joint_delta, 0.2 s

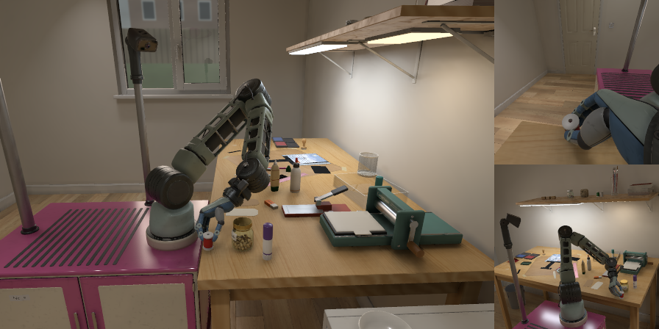R joints 141 -52 88 145 -2 41 150, 418 -354 37, -11 -65 -75, -98 17 0, 13, tips 13 25 104, 18 51 105, 3 51 104, -11 47 102, -23 49 92. Camera 488 -1070 469, 5 95 -30, 100 -5 0

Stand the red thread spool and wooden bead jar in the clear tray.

R480512466491479523495487t500503500i500496499m500500500r500498500l500498500
